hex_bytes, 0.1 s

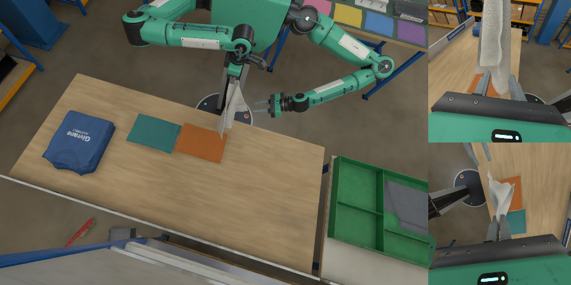R 133 738 580, 0 100 0, -28 0 -96, 4. L 284 943 575, -90 44 9, 15 10 98, 39. Base. Camera 2123, 7 93 37, 100 -8 0

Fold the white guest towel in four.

800800800800800800F21800800800800800800A60800800800
